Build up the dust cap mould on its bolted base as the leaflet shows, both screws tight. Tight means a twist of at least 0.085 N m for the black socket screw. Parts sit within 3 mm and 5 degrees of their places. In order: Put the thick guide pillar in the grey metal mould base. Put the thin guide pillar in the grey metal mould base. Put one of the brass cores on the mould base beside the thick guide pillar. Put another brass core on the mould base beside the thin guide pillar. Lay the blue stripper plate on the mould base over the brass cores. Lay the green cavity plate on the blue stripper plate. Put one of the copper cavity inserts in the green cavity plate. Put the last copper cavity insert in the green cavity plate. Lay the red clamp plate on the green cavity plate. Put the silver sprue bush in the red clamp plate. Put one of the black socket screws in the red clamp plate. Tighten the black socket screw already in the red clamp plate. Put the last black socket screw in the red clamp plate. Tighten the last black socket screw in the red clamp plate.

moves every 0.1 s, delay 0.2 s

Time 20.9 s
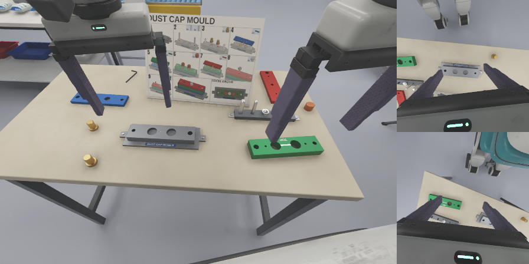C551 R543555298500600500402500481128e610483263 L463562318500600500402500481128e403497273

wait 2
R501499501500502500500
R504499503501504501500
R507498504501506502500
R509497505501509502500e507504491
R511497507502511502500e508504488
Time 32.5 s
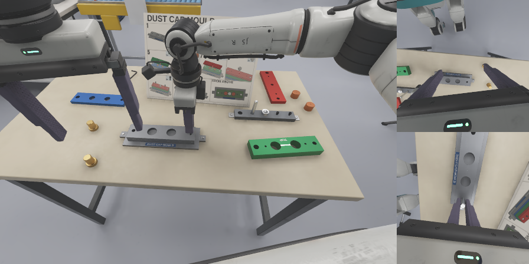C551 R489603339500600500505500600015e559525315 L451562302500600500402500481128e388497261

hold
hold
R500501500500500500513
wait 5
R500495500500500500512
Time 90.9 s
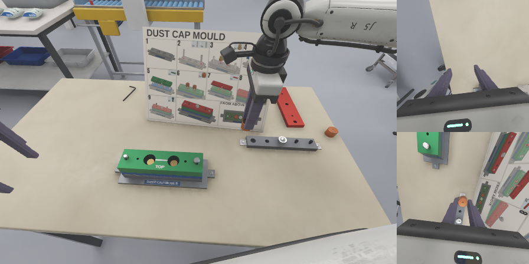C551 R526591333501600500505500600029e593520306 L399586292500600500505500600070e363525227

R447492480
R451492482
R455493483
R463496486
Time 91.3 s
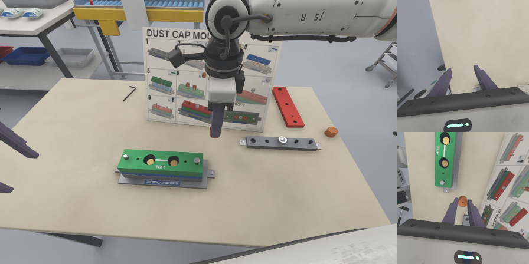C551 R502587324501600500505500600029e573516312 L399586292500600500505500600070e363525227

R468500488
R463503486
R455505483
R453506482
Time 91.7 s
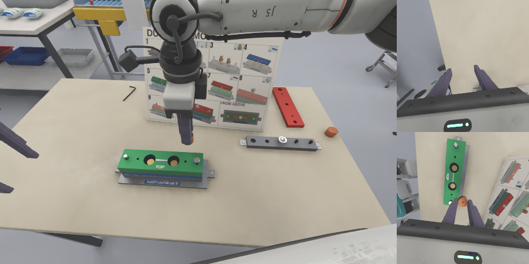C551 R485586317500600500505500600029e557515314 L399586292500600500505500600070e363525227

R458506484
R472509489
R485512494
R494508498
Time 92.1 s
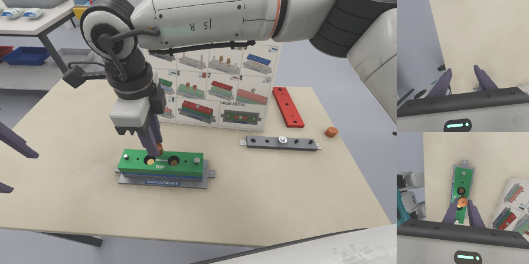C551 R466589309501600500505500600029e540517312 L400586292500600500505500600070e363525227

R499502500e500497499
hold
hold
hold
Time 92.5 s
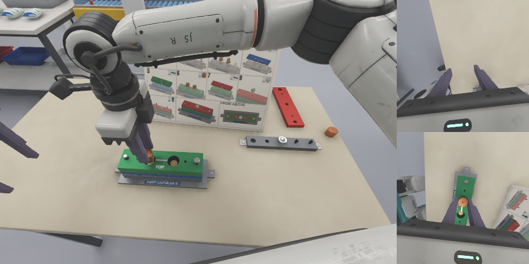C551 R464592308500600500505500600029e538517312 L399586292500600500505500600070e363525226

R500501501
R501503501
R501504501
R500504500
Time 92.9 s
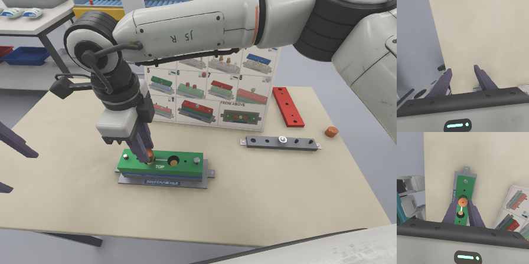C551 R464592308500600500505500600029e539517312 L399586292500600500505500600070e363525227

R500504500
R500505500
R500505500
R500504500
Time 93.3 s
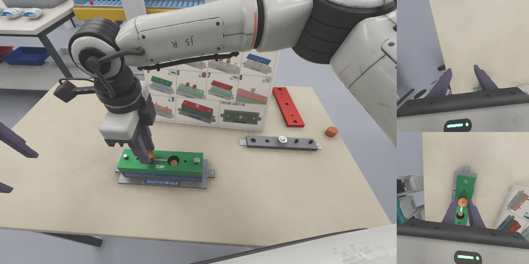C551 R464595309500600500505500600029e539518312 L399586292500600500505500600070e363525227

R500504500
R500504500
R500504500
R500504500
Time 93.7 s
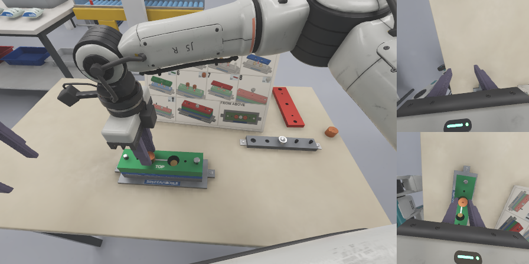C551 R464597309500600500505500600029e538519312 L399586292500600500505500600070e363525227

R500505500
R500504500
R500502500
hold
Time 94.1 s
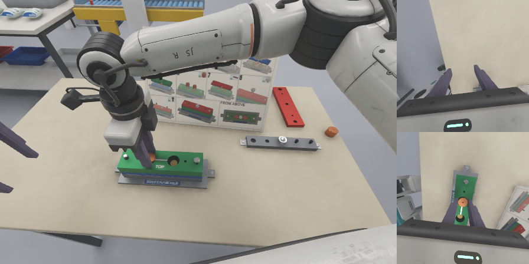C551 R464598309500600500505500600029e538520312 L399586292500600500505500600070e363525227

hold
R500500500500500500514
hold
hold
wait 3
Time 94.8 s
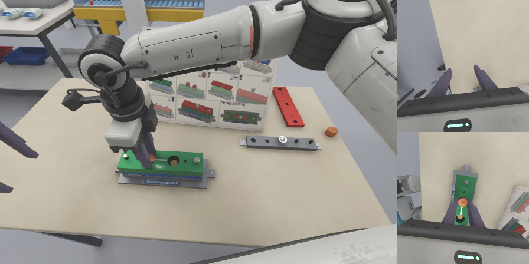C551 R464599309500600500505500600040e538521312 L399586292500600500505500600070e363525227

R500499500500500500513
R502491500
R506482501
R516481504
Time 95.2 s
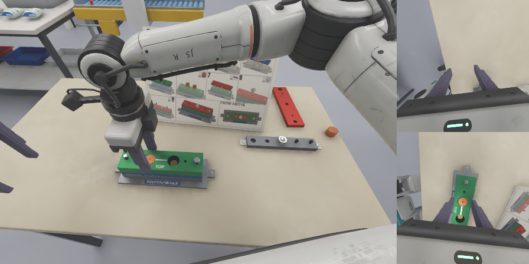C551 R464598309500600500505500600056e539520312 L399586292500600500505500600070e363525226

R528485507
R542492510
R552498512
R556500513
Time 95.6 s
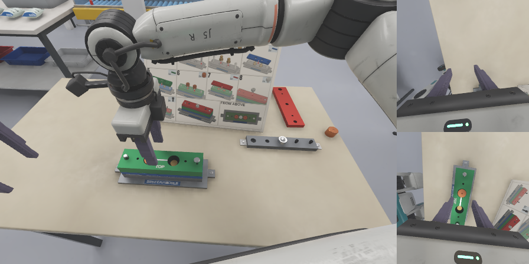C551 R474591311500600500505500600056e552516314 L399586292500600500505500600070e363525226

R556501513
R556502513
R556503513e552501486
R557504513
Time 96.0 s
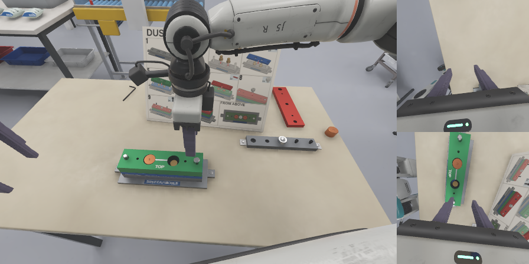C551 R495591316499600500505500600056e570517313 L399586292501600500505500600070e363525226

R556504513
R556505513
R556505514
R556505513
